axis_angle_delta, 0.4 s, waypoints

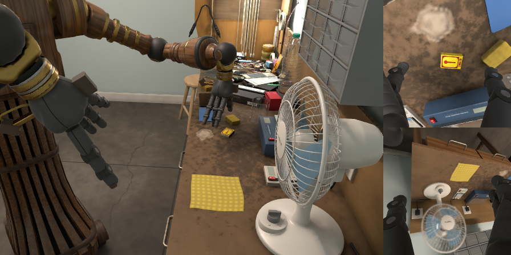R 749 21 314, 3 49 -87, -92 36 17, 126, tips 0 -76 145, 23 74 146, 0 74 146, -23 102 129. L 480 598 88, 1 1 -100, -33 94 1, 122, tips 0 71 146, 23 -101 131, 0 -69 147, -23 -99 132. Camera 1175 -144 596, -67 56 -49, 64 77 1

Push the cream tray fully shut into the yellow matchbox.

right position: 0.0 0.0 0.0; rotation: 0.57 -0.71 -0.41 0.1; thumb: 0.0 0.1 0.0; index: 0.0 0.0 0.0; middle: 0.0 0.0 0.0; ring: 0.0 0.0 0.1
left position: -1.3 -1.4 1.6; rotation: -0.71 0.58 -0.41 1.2; gripper: 12.6; thumb: 0.0 0.4 -0.1; index: 0.0 -0.1 -0.1; middle: 0.0 -0.5 -0.1; ring: 0.0 -0.3 -0.3
